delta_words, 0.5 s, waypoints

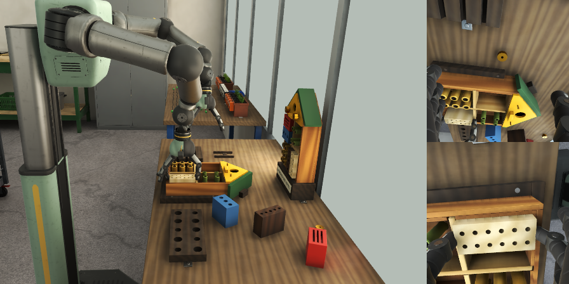R -96 573 1232, -2 100 0, -100 -2 -9, 87, tips 0 -56 145, 23 77 145, 0 49 146, -23 84 143. L -17 478 1531, 4 95 -30, 99 0 15, 126, tips 0 75 145, 23 -74 147, 0 -74 147, -23 -74 147. Base. Camera 659, 1 33 94, 100 -4 0

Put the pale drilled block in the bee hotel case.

R right 0 tipaway 0 open 4t500497500i500500500m500502500r500501500 L right 0 tipaway 0t500500500i500501500m500500500r500500500 B500500500
